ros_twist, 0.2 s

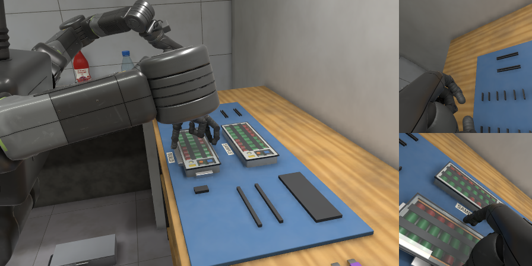R 452 68 47, 0 3 -100, 100 -1 0, 91, tips 15 -6 125, 23 98 127, 6 102 125, -11 43 56, -22 41 51. L 458 366 162, -1 0 -100, -87 -48 0, 11, tips 18 -28 106, 17 -66 108, 6 -43 74, -10 -40 66, -22 -39 60. Base. Camera 330 -665 407, 17 90 -41, 98 -21 -5

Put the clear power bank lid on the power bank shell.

right_twist: {linear: {x: 0.002, y: 0.002, z: 0.036}, angular: {x: 0.00, y: 0.00, z: 0.00}}
right_gripper: {position: 0.093}
right_thumb: {thumb_x: 0.000, thumb_y: 0.000, thumb_z: 0.000}
right_index: {index_x: -0.001, index_y: 0.006, index_z: 0.000}
right_middle: {middle_x: 0.000, middle_y: 0.000, middle_z: 0.000}
right_ring: {ring_x: 0.000, ring_y: 0.000, ring_z: 0.000}
right_little: {little_x: 0.000, little_y: 0.000, little_z: 0.000}
left_twist: {linear: {x: 0.000, y: 0.000, z: 0.000}, angular: {x: 0.00, y: 0.00, z: 0.00}}
left_gripper: {position: 0.011}
left_thumb: {thumb_x: 0.000, thumb_y: 0.000, thumb_z: 0.000}
left_index: {index_x: 0.000, index_y: 0.000, index_z: 0.000}
left_middle: {middle_x: 0.000, middle_y: 0.000, middle_z: 0.000}
left_ring: {ring_x: 0.000, ring_y: 0.000, ring_z: 0.000}
left_little: {little_x: 0.000, little_y: 0.000, little_z: 0.000}
cmd_vel: {linear: {x: 0.000, y: 0.000}, angular: {z: 0.00}}
